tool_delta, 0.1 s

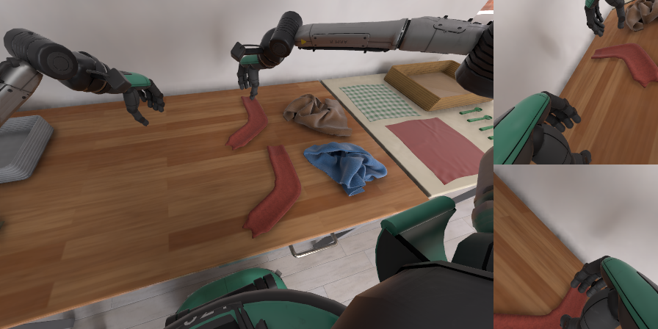R 19 323 536, -3 100 7, -47 -7 88, 42, tips 15 19 124, 21 75 125, 4 76 125, -13 76 122, -28 77 109. L -238 318 394, 2 100 8, -35 8 -93, 42, tips 15 -19 124, 21 -76 126, 4 -76 125, -13 -76 122, -28 -78 110. Base. Head -20 46. Camera 1270, 4 80 60, 100 -5 0

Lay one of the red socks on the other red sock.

R479517515501499502501t500499500i500500500m500500500r500500500l500500500 L535480516499501508501t500501500i500500500m500500500r500501500l500500500
